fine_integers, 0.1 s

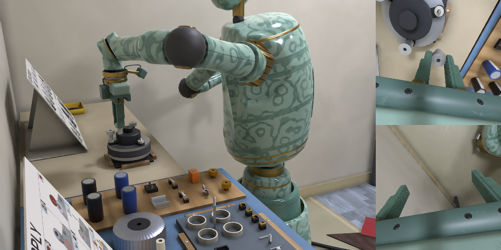R 34 -523 752, -2 -1 -100, 0 100 -1, 110. L 480 272 965, 1 1 -100, -43 90 0, 23. Base. Camera 267 1376 1328, 1 -95 -32, -100 0 -3
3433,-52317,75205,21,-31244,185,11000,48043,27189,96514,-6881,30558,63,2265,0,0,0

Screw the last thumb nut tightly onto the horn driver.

3453,-52317,75211,18,-31247,182,11000,44289,24326,96570,-11866,29092,124,6,-17,9,3
